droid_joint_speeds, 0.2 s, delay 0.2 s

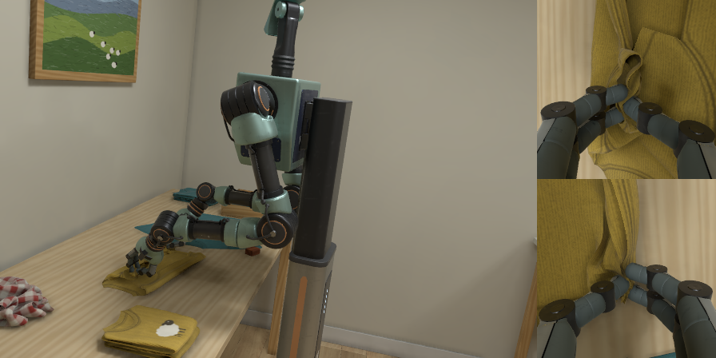R joints -17 -7 105 16 -61 -12, 429 -131 28, 46 32 -83, 87 -1 48, 0, tips 0 -6 143, 12 7 146, -12 8 146. L joints -26 -7 110 21 -54 -20, 394 127 32, 53 -34 -77, -82 2 -57, 0, tips 0 6 142, 12 -7 145, -12 -8 145. Torso joints 825. Base. Camera -329 1425 646, 25 -95 -19, -95 -28 12

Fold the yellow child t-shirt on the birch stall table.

[-0.03, 0.04, 0.02, 0.10, 0.05, -0.05, 1.00, 0.000, -0.013, 0.008, 0.000, 0.013, 0.006, 0.000, 0.019, 0.008, -0.01, -0.01, 0.01, 0.01, 0.03, -0.03, 1.00, 0.000, 0.043, 0.030, 0.000, -0.034, 0.017, 0.000, -0.032, 0.016, 0.000, 0.000, 0.000, 0.00]
